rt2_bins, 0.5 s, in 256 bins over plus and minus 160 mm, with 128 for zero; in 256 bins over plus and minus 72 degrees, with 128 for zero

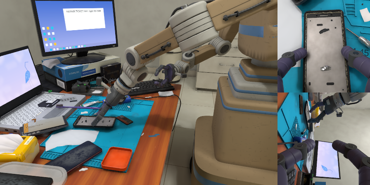R 456 14 98, 42 91 0, 0 0 100, 25, tips 0 -21 146, 0 20 147. L 622 321 33, 60 11 -79, 18 -98 0, 52, tips 0 35 146, 0 -34 147. Camera 298 945 421, 24 -89 -39, -97 -26 0

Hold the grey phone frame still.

0 128 128 128 128 128 128 204 128 128 128 128 128 128 124 121 164 128 128 125 180 128 128 128 128 128 128
